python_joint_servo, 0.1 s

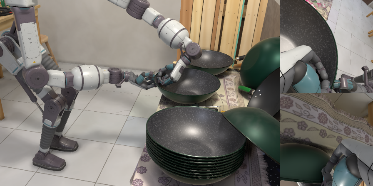R joints 29 5 -42 88 -91 -28 -63, 669 81 638, 87 0 50, 46 40 -79, 0, tips 25 47 133, 27 68 135, 9 56 79. L joints 92 17 -88 44 113 -91 -20, 676 74 633, -88 13 -45, -19 79 59, 0, tips 26 -45 132, 28 -68 134, 9 -56 95. Torso joints 393. Base. Camera 923 -1478 1347, -20 87 -46, 97 23 2
right.servo_j([0.504, 0.093, -0.729, 1.533, -1.580, -0.483, -1.104])
right.gripper.move(0.000)
right.move_thumb(0.025, 0.047, 0.133)
right.move_index(0.027, 0.068, 0.135)
right.move_middle(0.009, 0.056, 0.079)
left.servo_j([1.608, 0.298, -1.536, 0.767, 1.973, -1.586, -0.349])
left.gripper.move(0.000)
left.move_thumb(0.026, -0.045, 0.132)
left.move_index(0.028, -0.068, 0.134)
left.move_middle(0.009, -0.056, 0.095)
torso.move(0.393)
base.move(0.000, 0.000, 0.000)

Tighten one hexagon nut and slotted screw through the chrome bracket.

right.servo_j([0.504, 0.092, -0.728, 1.534, -1.577, -0.482, -1.107])
right.move_thumb(0.025, 0.052, 0.130)
right.move_index(0.028, 0.061, 0.131)
left.servo_j([1.608, 0.298, -1.536, 0.768, 1.973, -1.585, -0.349])
left.move_thumb(0.025, -0.052, 0.130)
left.move_index(0.029, -0.062, 0.133)
left.move_middle(0.009, -0.055, 0.095)
